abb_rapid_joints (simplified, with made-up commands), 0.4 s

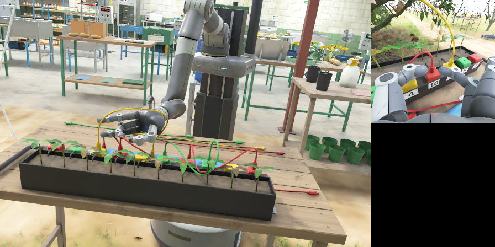R joints -7 66 -5 104 36 -79 115, 807 -23 142, 96 -15 -21, -16 -99 0, 24, tips 0 -25 158, 30 124 158, 0 22 160, -30 125 157. Torso joints 874. Base. Camera 1640 534 572, -87 -36 -34, -41 91 9
MoveAbsJ [-7.1,66.2,-5.5,103.6,35.8,-78.6,114.8], v10, fine, tool0;
g_MoveTo 24.3;
Set_thumb [0.0,-25.3,157.9];
Set_index [30.3,123.7,157.8];
Set_middle [0.0,22.3,159.8];
Set_ring [-30.3,125.3,156.5];
Set_torso [873.8];
Set_base [0.0,0.0,0.0];

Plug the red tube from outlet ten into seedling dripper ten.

MoveAbsJ [-7.9,53.1,-8.1,119.1,26.2,-69.7,113.6], v200, fine, tool0;
g_MoveTo 23.9;
Set_thumb [0.0,-25.1,158.0];
Set_index [30.3,124.4,157.4];
Set_middle [0.0,23.3,159.7];
Set_ring [-30.3,128.4,153.4];
Set_base [-0.1,0.0,0.0];
